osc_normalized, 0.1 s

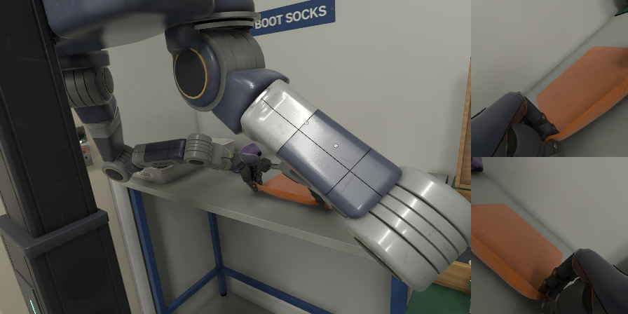R 425 -193 30, 34 5 -94, 93 13 34, 2, tips 15 36 124, 22 52 126, 4 53 126, -13 47 122, -27 49 109. L 424 14 29, 34 -5 -94, -93 13 -34, 0, tips 14 -37 126, 21 -51 126, 4 -50 126, -13 -47 122, -27 -49 109. Base. Camera -247 -522 384, 71 64 -29, 64 -76 -11

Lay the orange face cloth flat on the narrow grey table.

[-0.014, 0.000, -0.002, -0.002, 0.016, 0.000, 1.00, -0.002, -0.049, 0.015, 0.003, 0.049, 0.011, -0.001, 0.040, 0.007, 0.000, 0.025, 0.000, -0.017, 0.037, 0.010, -0.014, 0.000, -0.002, 0.007, 0.021, 0.000, 1.00, -0.004, 0.060, 0.018, 0.003, -0.054, 0.018, -0.003, -0.046, 0.009, 0.000, -0.025, 0.000, -0.010, -0.034, 0.003, 0.000, 0.000, 0.000]
